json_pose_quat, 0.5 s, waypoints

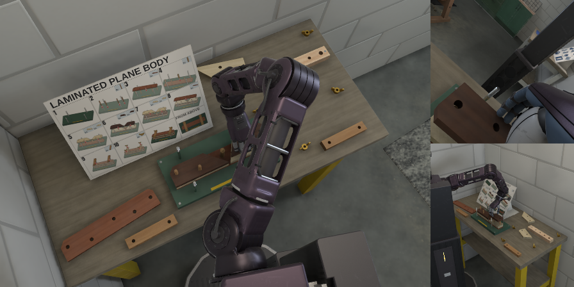R -36 -459 122, 0 0 -100, -26 97 0, 40, tips 13 14 105, 18 66 105, 3 66 105, -11 64 102, -23 66 92. Base. Camera 131 -69 1177, -8 -34 -94, -98 18 1
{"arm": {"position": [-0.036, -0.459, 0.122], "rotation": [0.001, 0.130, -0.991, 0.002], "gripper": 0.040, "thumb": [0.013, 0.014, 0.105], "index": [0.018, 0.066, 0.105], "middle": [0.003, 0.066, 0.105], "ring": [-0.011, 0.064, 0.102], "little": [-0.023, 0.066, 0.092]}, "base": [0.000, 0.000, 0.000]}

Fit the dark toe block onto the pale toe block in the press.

{"arm": {"position": [-0.036, -0.458, 0.098], "rotation": [0.001, 0.135, -0.991, 0.002], "gripper": 0.035, "thumb": [0.012, 0.015, 0.104], "index": [0.018, 0.063, 0.105], "middle": [0.003, 0.063, 0.105]}}
